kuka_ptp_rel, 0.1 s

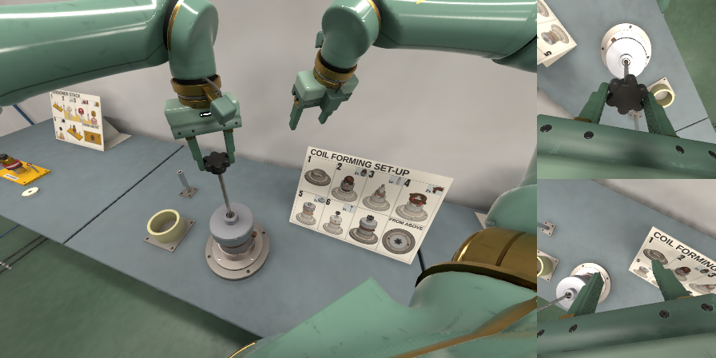R joints 145 61 -122 120 -114 97 -149, 439 -304 416, 41 -7 -91, -11 -99 3, 70. L joints 114 -1 -89 76 -110 117 36, 419 -67 391, 0 0 -100, 5 100 0, 50. Torso joints 435. Base. Camera 111 -36 617, 65 -31 -69, -44 -90 0

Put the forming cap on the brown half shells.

L: PTP_REL {A1 -1.05, A2 0.09, A3 0.09, A4 0.53, A5 -0.80, A6 -0.33, A7 5.49}
L: GRIP(45.6)
